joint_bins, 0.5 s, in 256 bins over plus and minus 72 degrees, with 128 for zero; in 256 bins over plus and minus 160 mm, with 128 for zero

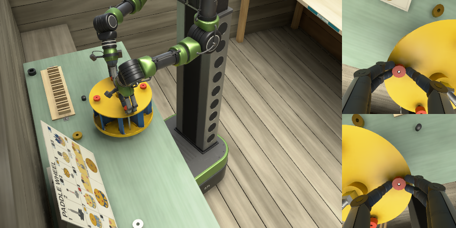R joints -26 -16 113 25 -66 139, 365 -38 188, -1 0 -100, -45 -89 1, 24, tips 0 -22 145, 12 20 146, -12 19 146. L joints 0 -4 102 40 -99 92, 431 151 188, 0 0 -100, -7 -100 0, 24, tips 0 22 145, 12 -17 145, -12 -20 146. Torso joints 816. Base. Camera 978 1082 1230, -45 -54 -71, -77 64 -1

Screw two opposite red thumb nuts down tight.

132 145 112 143 67 50 47 128 130 129 128 125 129 128 126 129 115 115 140 83 183 227 47 128 126 128 128 129 129 128 130 128 128 128 128 128
